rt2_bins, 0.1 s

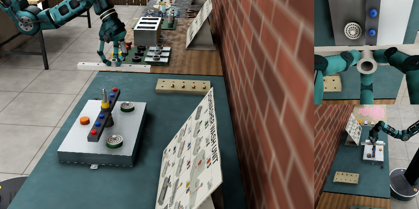R 529 -237 1064, -2 5 -100, -58 82 5, 21, tips 0 -18 151, 16 9 152, -16 9 152. Base. Camera 292 -1340 1504, 30 82 -49, 94 -35 0

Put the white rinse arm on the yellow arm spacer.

0 117 113 127 126 128 126 221 128 128 128 128 128 128 128 128 128 128 128 128
